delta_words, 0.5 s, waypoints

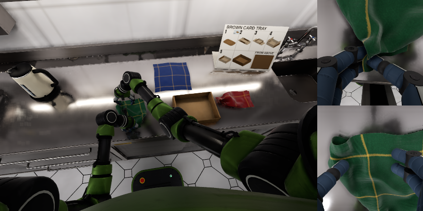R -214 810 468, -3 100 -1, 98 3 20, 60, tips 0 -39 146, 12 38 147, -12 38 147. L -166 820 295, -1 99 10, 99 0 15, 0, tips 0 4 142, 12 -6 145, -12 -5 147. Base. Camera 847, 0 88 48, 100 0 0

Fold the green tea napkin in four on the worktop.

R down 14 tipaway 0 open 1t500500499i500500500m500500500 L right 1t500479486i500518490m500523487 B500500500
